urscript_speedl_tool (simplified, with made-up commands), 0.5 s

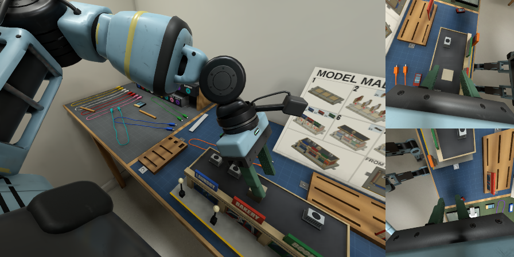R 305 217 -32, 0 100 1, 64 -1 77, 26. L 140 262 165, 44 82 -37, -64 0 -77, 50. Base. Camera 388, 0 63 78, 100 0 0

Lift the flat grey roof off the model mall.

right: speedl(in_tool([0.000, 0.000, 0.000, 0.00, 0.00, 0.00]), a=5)
right: rq_move(194)
left: speedl(in_tool([-0.049, -0.001, 0.058, 0.00, 0.00, -0.01]), a=5)
left: rq_move(138)
set_base([0.000, 0.000, 0.000])
